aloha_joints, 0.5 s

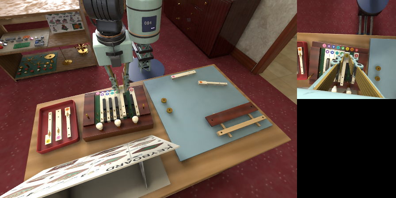R joints 26 52 89 -1 42 -19, 796 -375 867, -5 1 -100, 10 99 0, 21. Torso joints 146. Camera 1247 -414 1332, -58 23 -78, 33 94 2
[0.449, 0.900, 1.561, -0.023, 0.725, -0.327, 0.12, 0.146]

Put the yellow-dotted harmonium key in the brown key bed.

[0.449, 0.915, 1.563, -0.024, 0.709, -0.327, 0.07, 0.146]
